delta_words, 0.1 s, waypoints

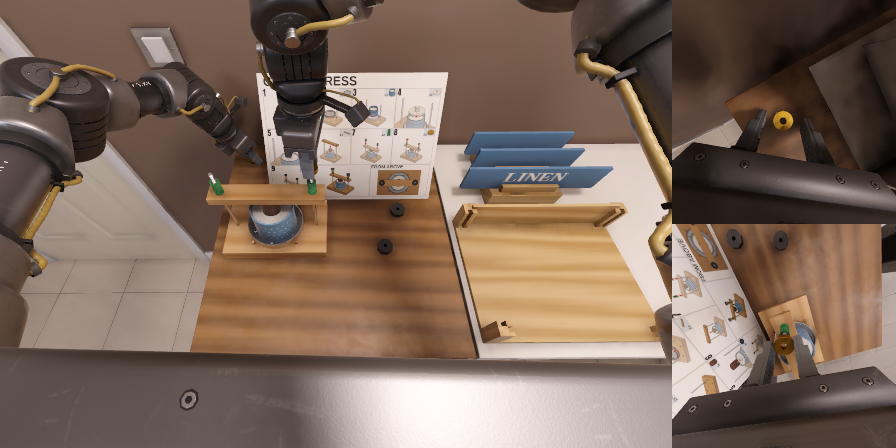R -47 401 370, 1 100 0, -12 0 -99, 27. L -243 619 607, 23 94 26, 75 0 -66, 48. Base. Camera 641, 0 85 52, 100 0 0

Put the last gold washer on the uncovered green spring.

R down 12 cw 1 close 8 L left 1 down 6 tipaway 0 B500500500
